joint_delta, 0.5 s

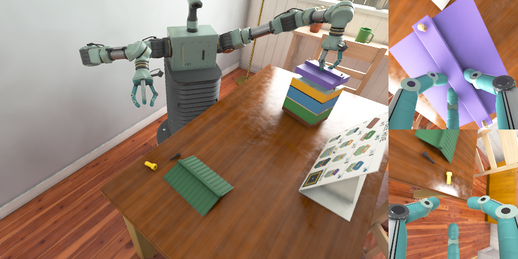R joints 107 70 -85 135 -149 100 -83, 504 -325 202, 76 -7 -64, 28 -87 42, 50, tips 0 -33 146, 28 17 146, -28 17 146. L joints 139 52 -127 50 -116 128 -125, 504 556 289, 14 1 -99, 31 -95 3, 25, tips 0 27 147, 14 -10 145, -15 -10 145. Torso joints 182. Base. Camera 1353 -324 807, -71 19 -68, 24 97 3

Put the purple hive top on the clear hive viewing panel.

R500500500500500500500501t500499500i501500501m499500501 L495523517541499475540485t500484494i500511498m499509498 B500500500
